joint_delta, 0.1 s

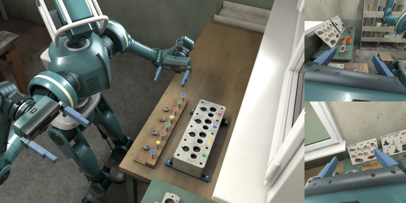R joints 15 80 58 121 -98 92 25, 344 -451 588, 96 -5 -27, -6 -100 -2, 110. L joints 42 34 -15 116 -74 77 -42, 410 76 383, 4 -96 -28, -98 2 -21, 110. Torso joints 430. Base. Camera 688 -745 1142, -28 64 -71, 91 42 2

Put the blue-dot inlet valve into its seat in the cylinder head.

L493509500505488493514460 B500500500
